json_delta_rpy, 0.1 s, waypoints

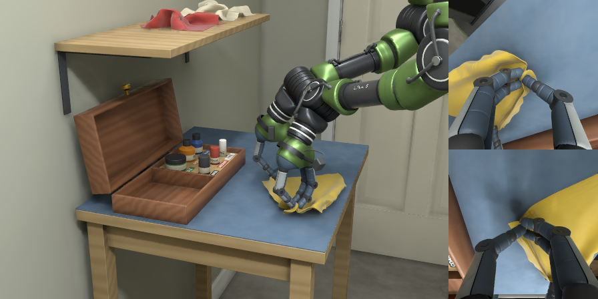R 393 -37 28, -2 0 -100, -99 -11 2, 0, tips 0 -4 141, 12 5 144, -12 6 144. L 305 126 29, -2 -2 -100, 66 75 -2, 0, tips 0 6 142, 12 -8 144, -12 -9 144. Base. Camera 92 1270 559, 30 -90 -33, -95 -31 0

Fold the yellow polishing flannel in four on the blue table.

{"right": {"position": {"x": 0.2, "y": 0.2, "z": 22.1}, "thumb": {"thumb_x": 0.0, "thumb_y": 17.7, "thumb_z": -10.9}, "index": {"index_x": 0.0, "index_y": -13.7, "index_z": -7.8}, "middle": {"middle_x": 0.0, "middle_y": -15.2, "middle_z": -8.0}}, "left": {"position": {"x": -0.3, "y": -0.3, "z": 22.1}, "rotation": {"roll": 0.0, "pitch": 0.0, "yaw": -0.3}, "thumb": {"thumb_x": 0.0, "thumb_y": -18.5, "thumb_z": -10.9}, "index": {"index_x": 0.0, "index_y": 15.5, "index_z": -7.8}, "middle": {"middle_x": 0.0, "middle_y": 16.3, "middle_z": -7.9}}}
